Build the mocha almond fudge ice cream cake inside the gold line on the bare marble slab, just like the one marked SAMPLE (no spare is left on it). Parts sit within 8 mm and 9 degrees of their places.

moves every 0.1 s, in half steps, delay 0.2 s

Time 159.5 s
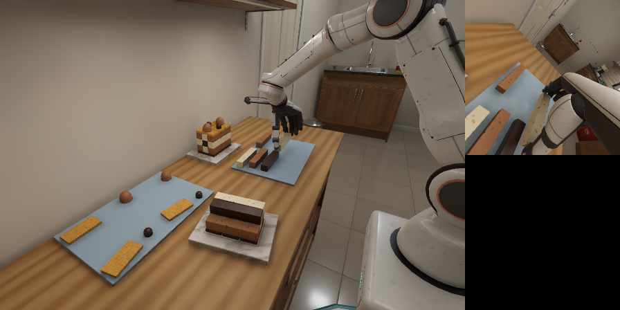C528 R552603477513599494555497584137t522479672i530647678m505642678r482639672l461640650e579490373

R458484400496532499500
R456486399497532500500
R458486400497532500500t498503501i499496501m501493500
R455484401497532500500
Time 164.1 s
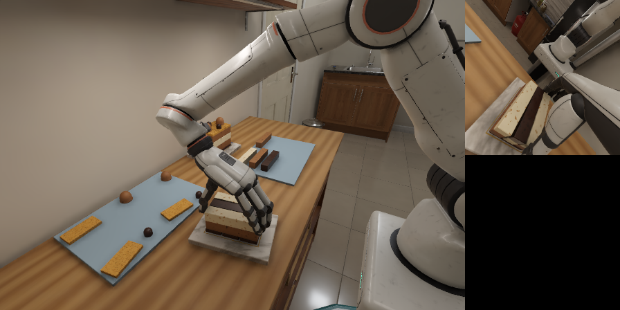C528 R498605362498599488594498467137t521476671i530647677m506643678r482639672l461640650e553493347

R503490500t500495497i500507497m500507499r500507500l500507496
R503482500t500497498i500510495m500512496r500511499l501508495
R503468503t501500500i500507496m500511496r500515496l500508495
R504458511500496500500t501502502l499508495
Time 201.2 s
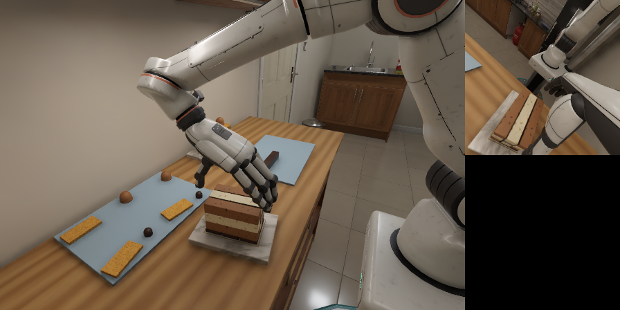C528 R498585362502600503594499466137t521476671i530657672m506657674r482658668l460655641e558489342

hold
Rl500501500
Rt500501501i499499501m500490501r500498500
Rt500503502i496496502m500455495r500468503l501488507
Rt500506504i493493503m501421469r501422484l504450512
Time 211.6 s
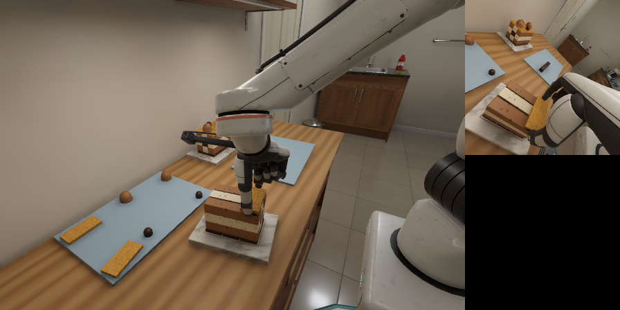C528 R510592366504600500534499594060t521510676i521621678m509562596r486558585l469557577e590475330

Rt500504500i500496500
R503498500t500501500i500499500
Rt500499500i500501500
Rt500499500i500501500
Rt500498500i500502500
R502496501t500497500i500503500
R502490501t500494500i500506500m500500502r500500501l500500501
R502482501t500494500i500506500m500500505r500500503l500500502
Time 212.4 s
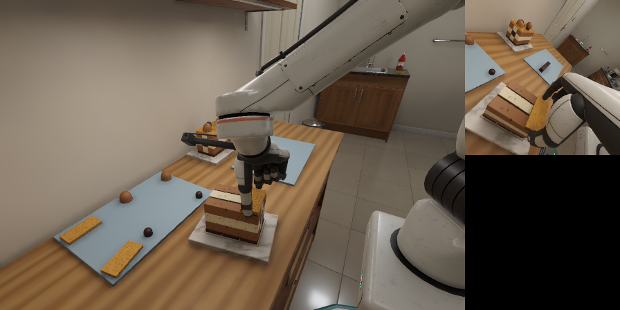C528 R511592366504600500534499594064t521508676i521624678m509562596r486558585l469557577e590475330

R497472500m500500507
R491462498m500500506r500500503l501500502
R472464493502500501500m500500504r500500503l501500502
R450474485502500504500r500500503l501500502
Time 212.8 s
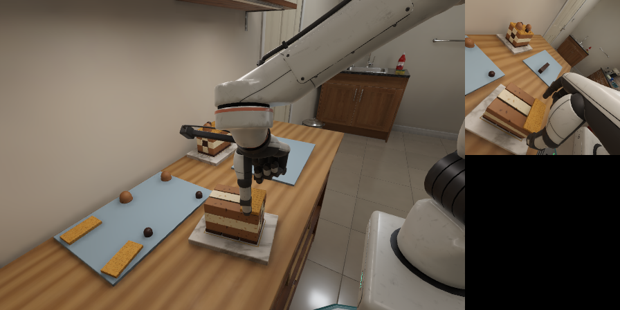C528 R510586366504600500534499594072t521502676i521630678m509562603r486558588l469557579e592474330

R425488477501500506500m500500502r500500503l500500502
R408498473502500507500m500500501r500500503l500500502
R401506472502500507500l500500502
R399508471502500510500r500499502
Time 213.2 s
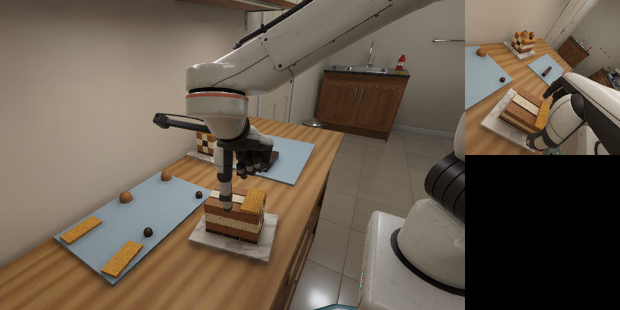C528 R494583361500600502534498594073t521502676i521630678m509562605r486558592l469557582e581477329

R399508471502500510500l501499501
R401510472502498510500l501499501
R405522473501498511500
R411536476500500510500l501499501
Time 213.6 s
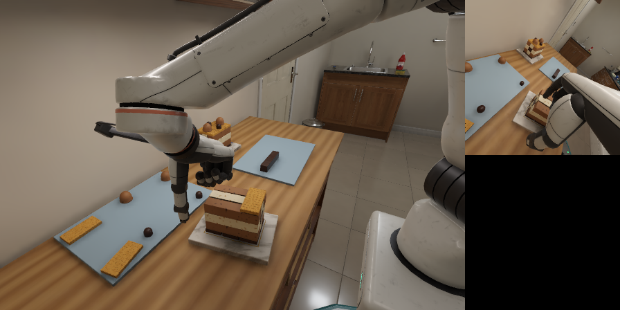C528 R471585355496600504534497594073t521502676i521630678m509562605r486557594l469556584e563484326

R414552476501500508500
R417562478502498510500
R418566477501498511500
R423564478501500511500
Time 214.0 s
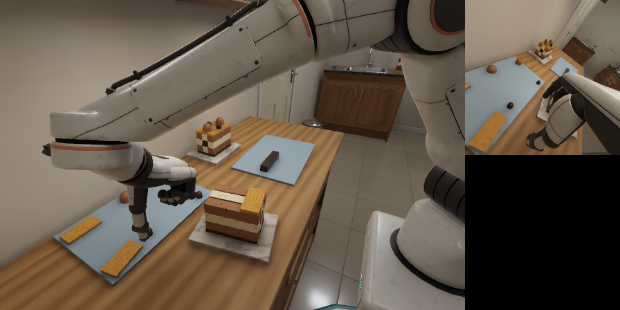C528 R451596350491599506534498594073t521502676i521630678m509562605r486557594l470555585e547497323

R427562479501500508500
R434554482501498508500
R453538487
R472522493
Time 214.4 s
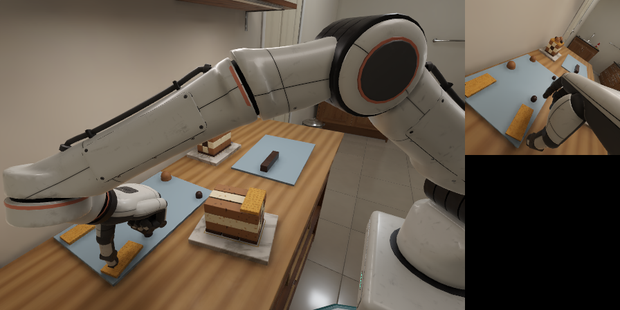C528 R434609345487599507535498594073t521502676i521630678m509562605r486557594l470555585e533513320

R490508497499500504500
hold
hold
hold
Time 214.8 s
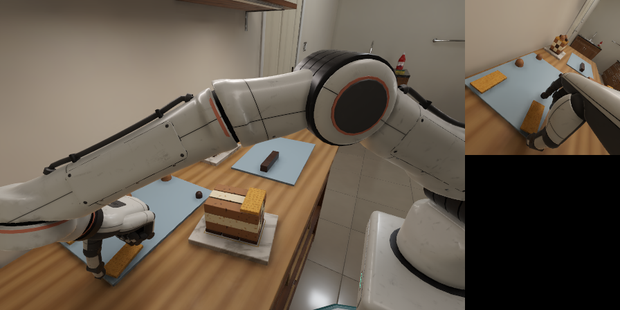C528 R430613344485599507535499594073t521502676i521630678m509562605r486557594l470555585e530517319

R502498501
R500508503500500503500
R497526503500502503500
R499534504500502503500
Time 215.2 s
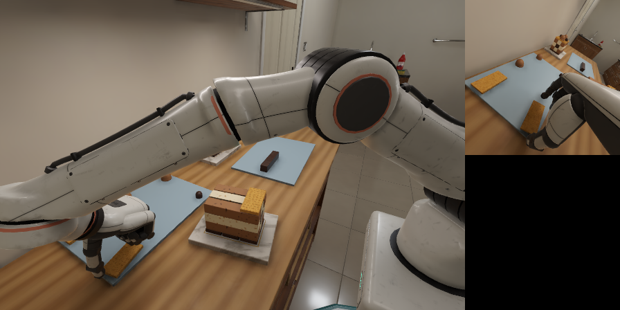C528 R430613344484598507534499594073t521502676i521630678m509562605r486557594l470555585e531517320

R500526503
R503514500
hold
hold
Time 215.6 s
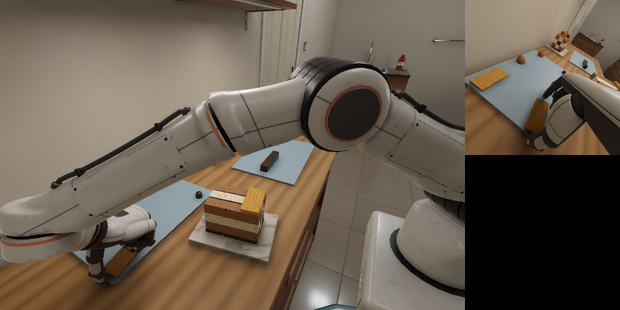C528 R429620344483598507535499594073t521502676i521630678m509562605r486557594l470555585e529520319

hold
hold
R502500501
R502502501500502497500
hold
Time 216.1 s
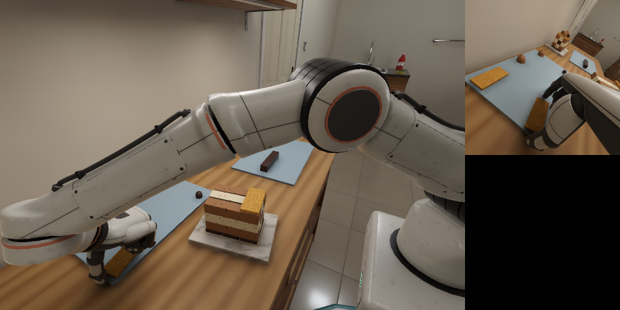C528 R429620344483598507535499594073t521502676i521630678m509562605r486557594l470555585e529520319

Ri500501500
R504498501
hold
Rt500505500i500497500
Rt500507500i500495500
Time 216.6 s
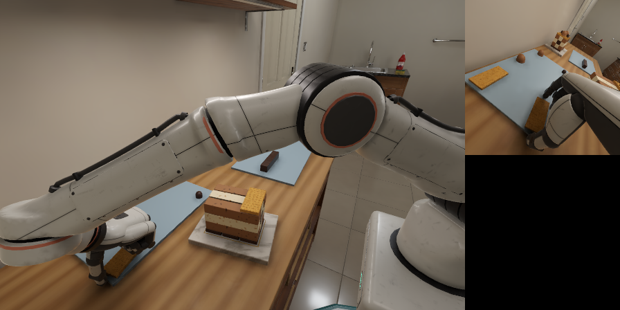C528 R429620344484598508536499593073t521502676i521630678m509562605r486557594l470555585e528521319

hold
Rt500507500i500495500
Rt500506500i500495500
Rt500506500i500495500
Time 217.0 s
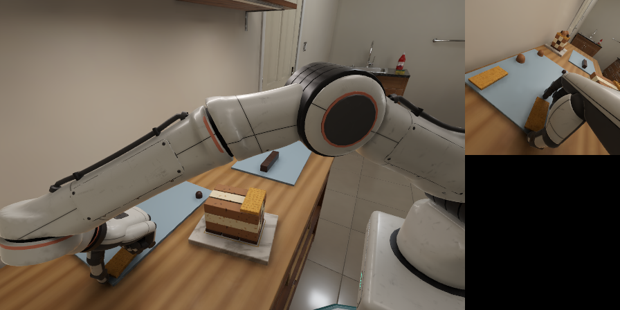C528 R429620344484598508536499593065t521508676i521626678m509562605r486557594l470555585e528521319

Rt500501500i500495500
Rt500504500i500496500m500500499r500500499l500500499
Rt500505500i500495500m500500496r500500496l500501497
Rt501506500m500500495l501500496
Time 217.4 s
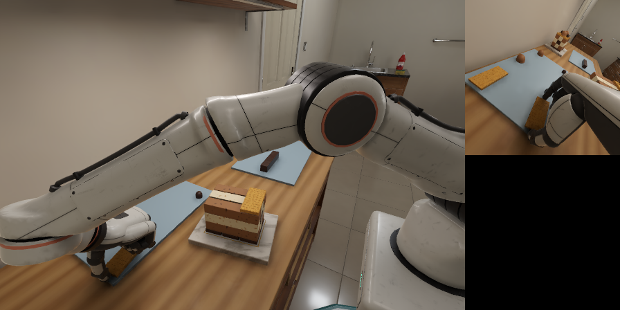C528 R429620344484598507536499593061t521511676i521623678m509562605r486557594l470555584e528521319

Ri501495500m500500495r500500496l501501496
Rm500500496r500501496l501501496
Rt500506501m500500496
hold
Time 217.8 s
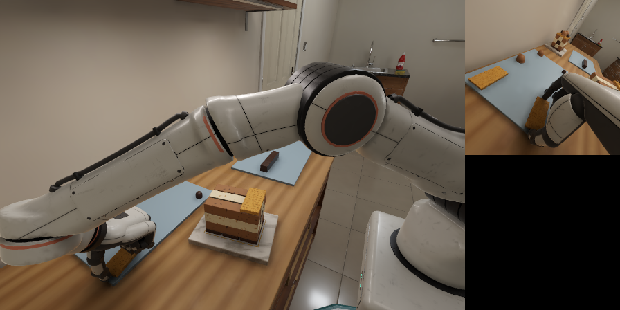C528 R429620344484598507536499593060t521512676i521623678m509562599r486557589l470556579e528521319

R502492501m500500498r500501498l500501499
R502482501
R504464501
R510450503
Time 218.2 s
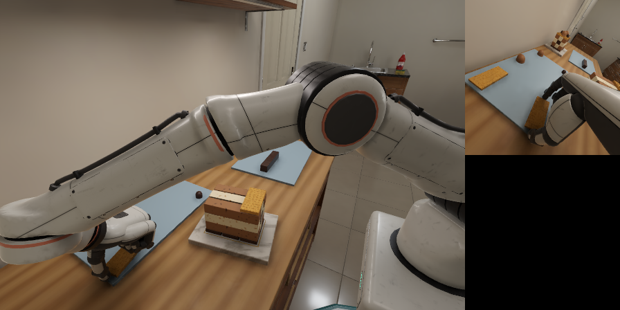C528 R429619344484598507536499593060t521512677i522623678m509562596r486558586l470558577e529521320

R526442509
R544440516
R563436524
R578438531
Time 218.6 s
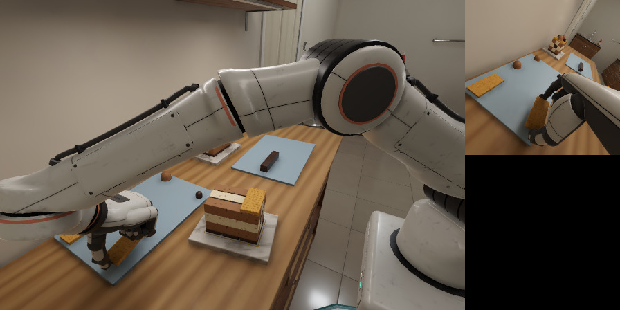C528 R434607346484598507536499593060t521512677i522623678m509562596r486558586l470558577e535511321

R586440534
R587440536501498498500
R588442534
R590448535
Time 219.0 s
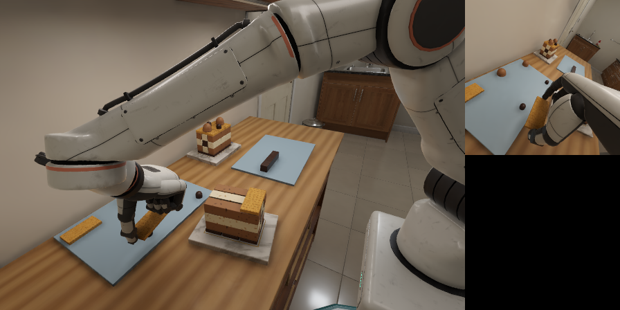C528 R451594353483598507535499594060t521512677i522623678m509562596r486558586l470558577e551493324

R593460538
R597474539
R599486538500500497500
R602496540
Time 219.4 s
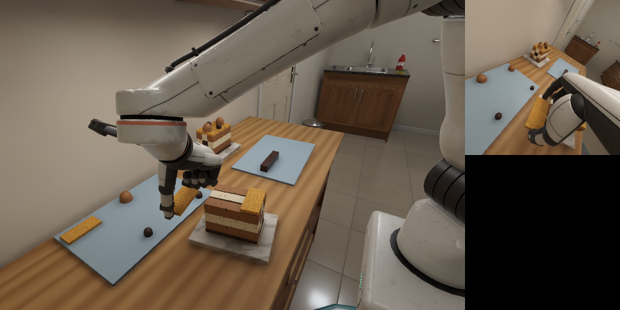C528 R471585360482598507534499594060t521512677i522623678m509562596r486558586l470558577e570481328

R594500536
R585502532
R562500523503500497500
R538500516
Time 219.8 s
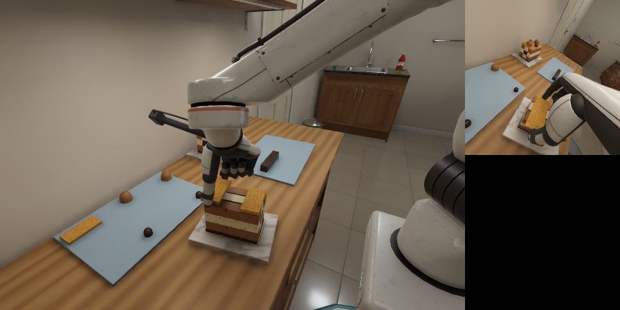C528 R492585368483598506534500594060t521512677i522623678m509562596r486558586l470558577e588475330

R516500508
hold
hold
hold
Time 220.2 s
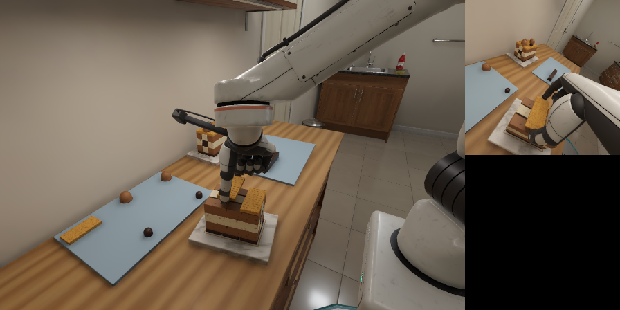C528 R497585370484598507534499594060t521512677i522623678m509562596r486558586l470558577e592474330

hold
R503514500
R506528499500502500500
R506530499
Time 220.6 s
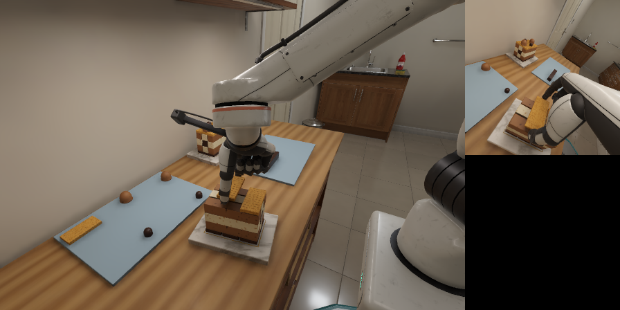C528 R497587370484598507534498594060t521512677i522623678m509562596r486558586l470558577e591474330

R504522498499502502500
R507512498
R513506497
R513504497
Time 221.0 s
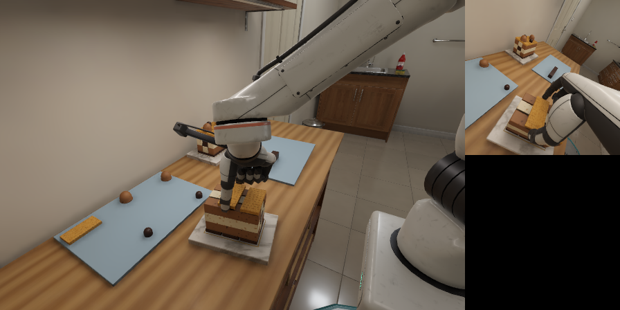C528 R498592369484598507535499594060t521512677i522623678m509562596r486558586l470558577e589475330

R508504499
hold
hold
R503500500t500504500i500496501
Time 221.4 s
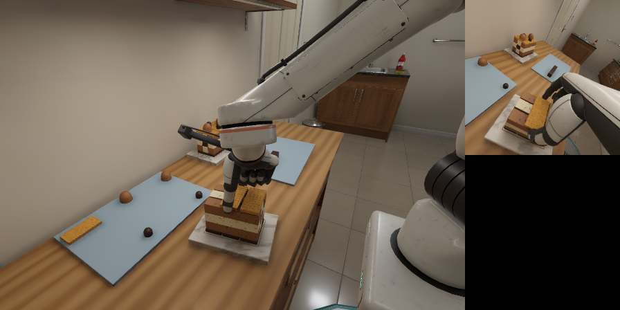C528 R499593369484598507535499594061t522512677i522624678m509562596r486558586l470558577e590475330

Rt500501500i500499500
Rt500499500i500501500
R502498501t500498500
Rt500498500i500502500
R502496501t500497500i500502500
R502490501t500494500i500505500m500500502r500500501l500500501
R502480501t500493500i500505500m500500505r500500503l500498503
R500466503500498500500m500500507r500501505l501497504
R496458507498496499500i500501500m500500506l501498504
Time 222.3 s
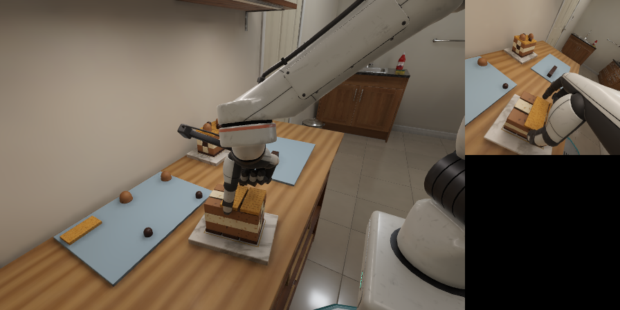C528 R499591369484598507535499594067t522507677i522628678m509562597r486558586l469558578e591475330

R486460520498488496500m500500504r500500503l501499503
R475472531499480494500r499499502l500500502
R463484542499472494500r499499502l500500502
R456492547498466493500m500500501r500499502
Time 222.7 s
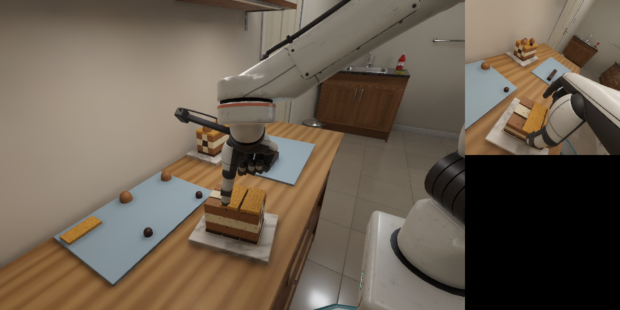C528 R497583372485599505529499596072t522503677i522631678m509562604r486558591l470555583e593474330

R452496549499464492500
R451496547501464493500
R450498542501464493500
R453500539501462493500
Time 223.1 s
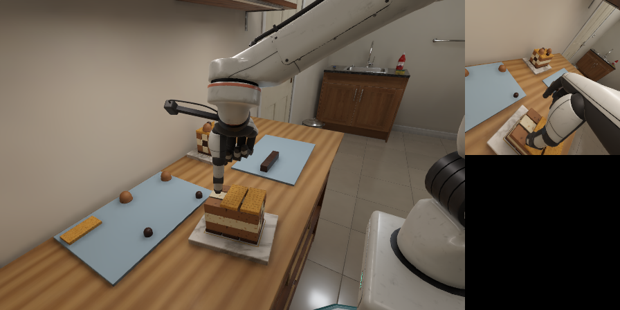C528 R487582382492600501503499600072t522503677i522631678m509562605r486557593l469555584e589475333

R451504537504462493500
R452504533504464495500
R452506530504464495500
R451508527505462494500
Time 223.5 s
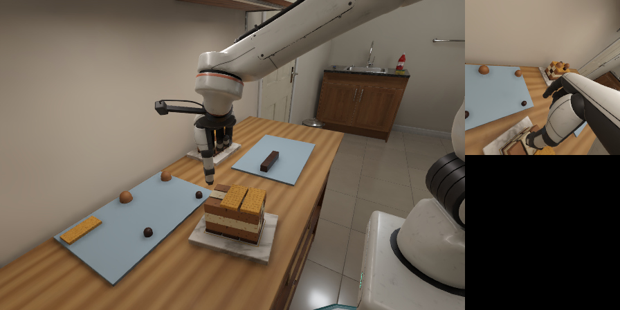C528 R476582390499600500475500597072t522503677i522631678m509562605r486557593l470555584e582477336

R451510525505462494500
R452510520504464495500
R453510519505464497500
R453512516507462495500
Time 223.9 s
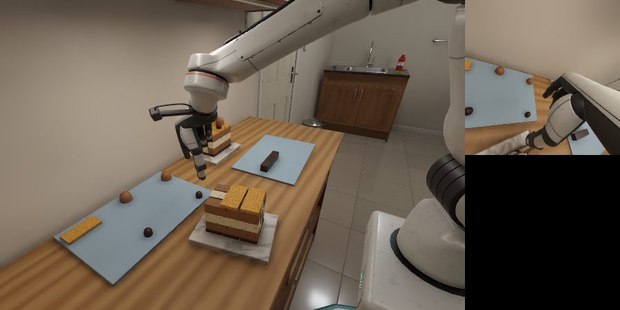C528 R466584396505600503449500586072t522503677i522631678m509562605r486557593l470555584e574480340

R453512513507462495500
R453512510507464498500
R454512506507464498500
R455514501507464498500
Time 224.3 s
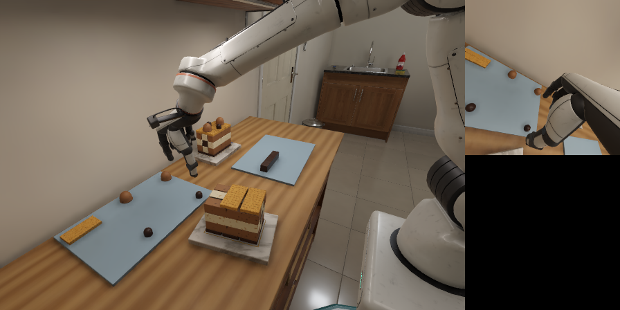C528 R455587400509599510427500568072t522503677i522631678m509562605r486557593l470555584e567484344

R453514500507464498500
R454514499507462498500
R454514496508462499500
R457514493507464501500
